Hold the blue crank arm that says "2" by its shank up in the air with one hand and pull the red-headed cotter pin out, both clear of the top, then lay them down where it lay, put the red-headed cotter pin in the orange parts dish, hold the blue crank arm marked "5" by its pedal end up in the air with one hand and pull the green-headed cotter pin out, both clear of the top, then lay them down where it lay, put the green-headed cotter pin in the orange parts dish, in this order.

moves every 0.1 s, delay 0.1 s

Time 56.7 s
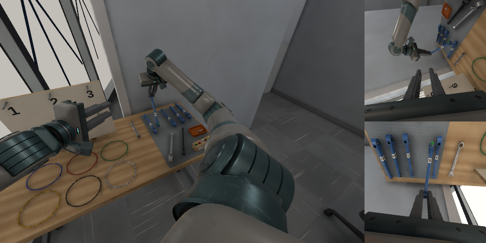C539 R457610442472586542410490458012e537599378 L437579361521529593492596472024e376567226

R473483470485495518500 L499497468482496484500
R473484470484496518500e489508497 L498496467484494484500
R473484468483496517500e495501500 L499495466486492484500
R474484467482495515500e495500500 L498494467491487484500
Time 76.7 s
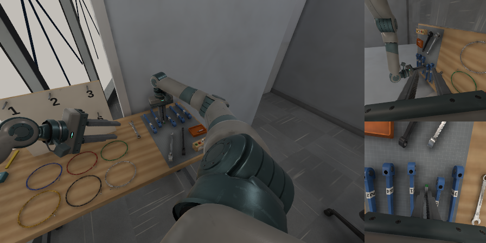C539 R472656440500600500409500459007e534593381 L439602360553555565467583456040e380565234

hold
R500499499500500500512
hold
hold
hold
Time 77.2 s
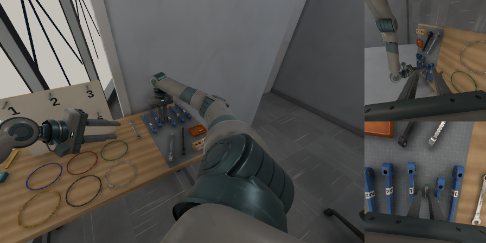C539 R472657440500600500409500459019e534593381 L439602360553555565467584456040e380565234

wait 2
R503498493
R505498489
R505498490
hold
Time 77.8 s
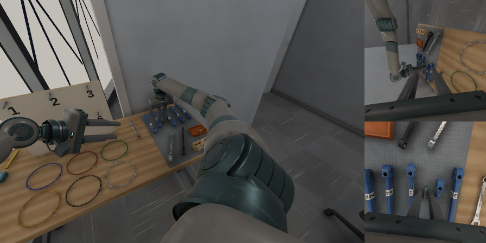C539 R472657439500600500409500459019e535593381 L440602360553555565467584456040e380565234

R501498497
hold
hold
R501499498500500500480
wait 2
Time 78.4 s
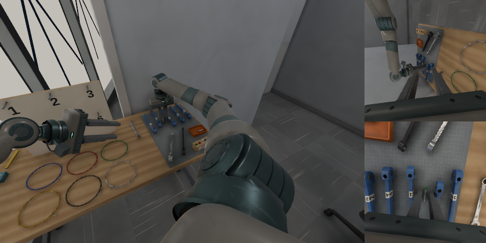C539 R473657438500600500409500459019e537593381 L439602360553555565467584456040e380565234

hold
R501488499
R501469499
R509455495500499500500
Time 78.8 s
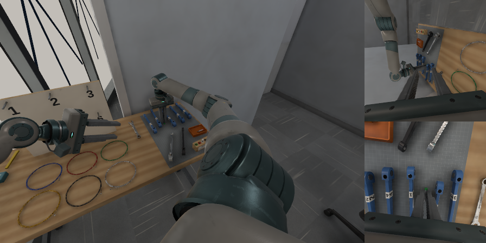C539 R473655438500600500409500459008e537592381 L439602360553555565467583456040e380565234

R523453488500496500500
R539463481500494500500e548464501
R551478476500492500500e564445498
R557489474499491500500e565424496
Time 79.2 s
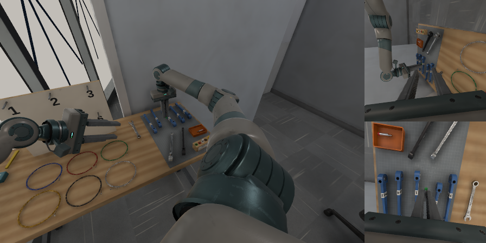C539 R478643435500600501410500456008e545585382 L440602360553555565467584456040e381565234

R558495472499490500500
R558496471498490500500
R560496469499490500500e532398483
R562496469499490501500e525409478
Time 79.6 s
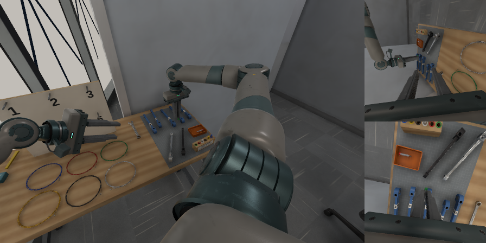C539 R498641426500600501417501445008e568548378 L439602360553555565467584456040e380565234

R558504472499491501500e519434479
R550514477499493501500
R533515485
R517510492
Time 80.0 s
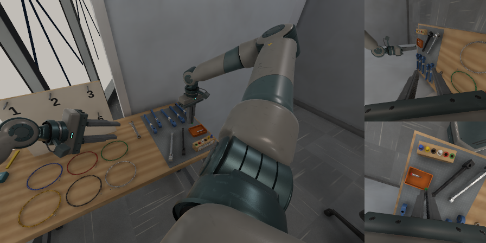C539 R514642418499600501422500437008e573531373 L439602360553555565467584456040e380565235

L500499499
hold
R501499498
hold
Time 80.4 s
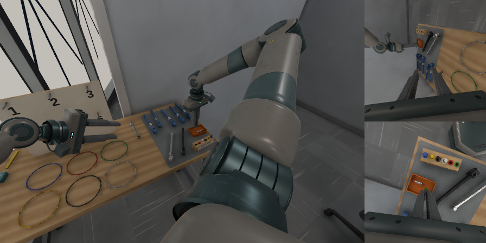C539 R518645416499600500423500436008e574529372 L439602360553555564467583456040e380565234

R501505498500501500500
R501517497500503500500 L501499499
R500527497500504499500
R500529497
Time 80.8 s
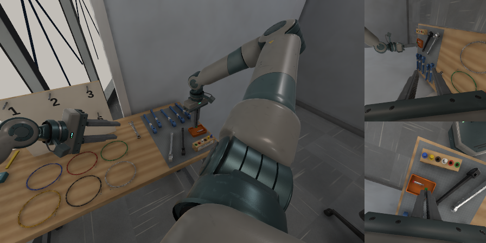C539 R518647416500600500422499437008e573530372 L439602360553555565467584456040e380565234

R500522498
hold
hold
hold
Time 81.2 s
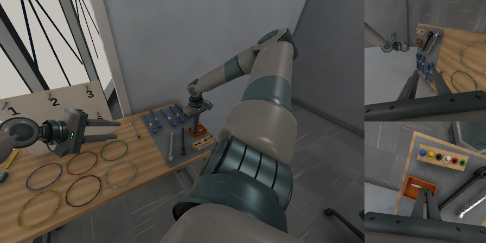C539 R518655416500600500421500439008e572535374 L439602360553555565467583456040e380565234

hold
R500499499
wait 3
R500499499
hold
hold
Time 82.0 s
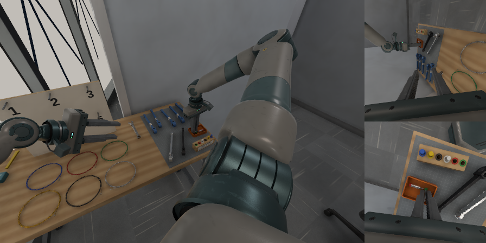C539 R518655416500600500421500439008e572535374 L439602360553555565467584456040e380565234

R501498499500500500510
R501498499500500500506
hold
hold
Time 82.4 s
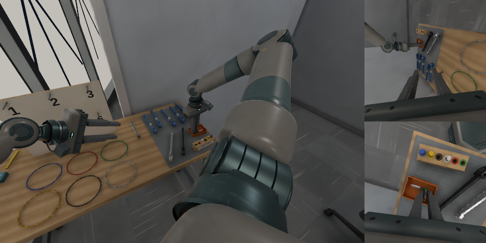C539 R518655416500600500421500439014e572536374 L439602360553555565467584456040e380565234

R500491499
R500474499
R503456501
R508442504
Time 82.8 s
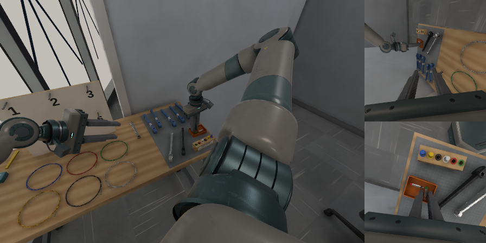C539 R518652416500600500421500439014e572534374 L439602360553555565467583456040e380565234

R513439508500500501526
R519442513
R519454513
R514472509500500500500
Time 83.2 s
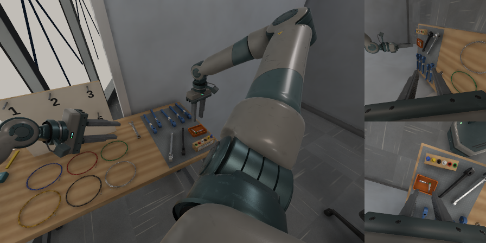C539 R523633419500600500421500439040e575523369 L439602360553555565467584456040e380565235

R507487503
hold
hold
hold
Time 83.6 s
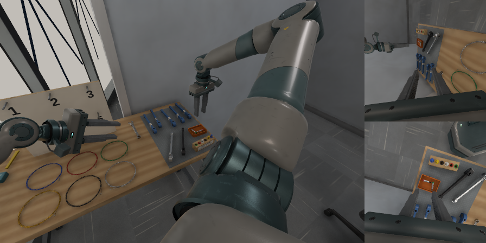C539 R525628421500600500421500439040e577519366 L439602360553555565467583456040e380565234

hold
hold
hold
hold
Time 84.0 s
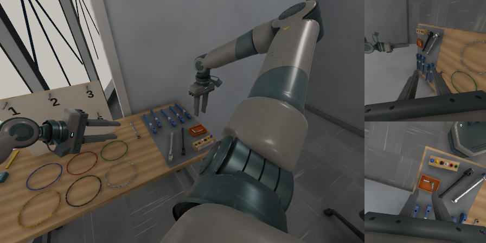C539 R525628421500600500421500439040e577519366 L439602360553555565467583456040e380565234

hold
hold
hold
hold
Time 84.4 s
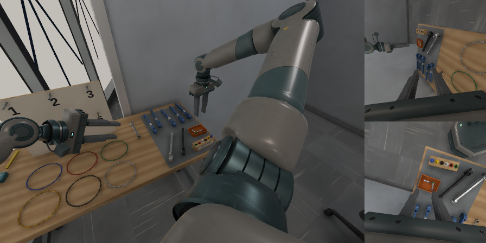C539 R525628421500600500421500439040e577519366 L439602360553555565467583456040e380565234

done
